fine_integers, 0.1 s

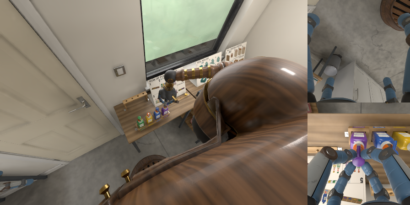R 439 -409 1017, 0 0 -100, 76 65 0, 23, tips 0 -20 179, 20 0 179, 0 22 178, -23 0 178. L 366 514 1194, 0 0 -100, 0 -100 0, 195, tips 0 110 179, 110 0 179, 0 -110 179, -110 0 179. Base. Head -35 55. Camera 93 -41 1732, 47 -33 -82, -57 -82 0
43884,-40914,101749,-13135,-28501,-33,2276,0,-2000,17887,1957,-15,17924,-42,2235,17827,-2291,14,17803,36594,51444,119365,31399,5,-23,19540,0,10976,17883,10984,0,17878,-2,-10983,17879,-10982,0,17879,0,0,0,-6074,9631

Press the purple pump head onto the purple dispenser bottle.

43878,-40915,101755,-13132,-28505,-28,745,0,-1054,17381,556,-111,17226,6,1035,17224,-1237,-37,17271,36585,51441,119369,31398,13,-11,19540,0,10976,17883,10984,0,17878,-2,-10983,17879,-10982,0,17879,4,2,-4,-6068,9632
